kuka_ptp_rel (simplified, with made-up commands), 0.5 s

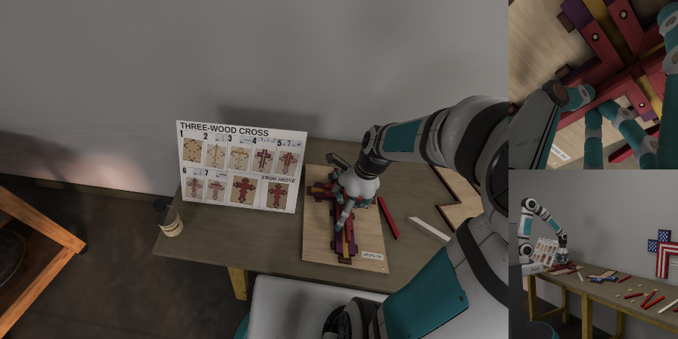R joints 4 4 133 2 43 84, 426 -18 60, 0 3 -100, 0 -100 -3, 7, tips 0 -11 146, 89 -29 145, 7 10 146, -7 10 146, -89 -29 145. Torso joints 527. Base. Camera 15 198 705, 60 9 -80, 15 -99 0

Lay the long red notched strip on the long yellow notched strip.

PTP_REL {A1 0.19, A2 0.82, A3 0.66, A4 0.21, A5 -1.96, A6 -0.41}
GRIP(0.0)
SET_middle({middle_x 1.2, middle_y -0.2, middle_z 0.0})
SET_ring({ring_x -1.2, ring_y -0.3, ring_z -0.1})
